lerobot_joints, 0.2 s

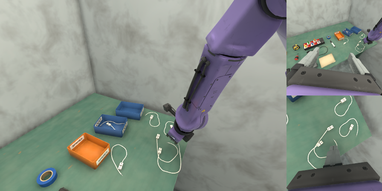R joints 136 -2 -24 135 64 10 150, 311 -450 83, 0 -44 -90, -81 -53 26, 0. L joints 127 51 71 121 100 34 -15, 488 6 403, 40 -75 -52, -92 -36 -19, 94. Torso joints 779. Camera 516 -58 540, -16 -85 -51, -98 18 0
{"right_j1.pos": 136.0, "right_j2.pos": -1.5, "right_j3.pos": -23.7, "right_j4.pos": 135.3, "right_j5.pos": 63.7, "right_j6.pos": 9.9, "right_j7.pos": 149.7, "right_grip.pos": 0, "left_j1.pos": 126.9, "left_j2.pos": 51.1, "left_j3.pos": 70.7, "left_j4.pos": 120.6, "left_j5.pos": 100.5, "left_j6.pos": 33.8, "left_j7.pos": -15.3, "left_grip.pos": 100, "t1.pos": 778.6}

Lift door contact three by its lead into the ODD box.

{"right_j1.pos": 139.4, "right_j2.pos": -9.0, "right_j3.pos": -19.9, "right_j4.pos": 137.8, "right_j5.pos": 82.3, "right_j6.pos": 17.6, "right_j7.pos": 140.9, "right_grip.pos": 0, "left_j1.pos": 126.8, "left_j2.pos": 51.3, "left_j3.pos": 70.6, "left_j4.pos": 120.6, "left_j5.pos": 100.5, "left_j6.pos": 33.7, "left_j7.pos": -15.4, "left_grip.pos": 100, "t1.pos": 778.8}
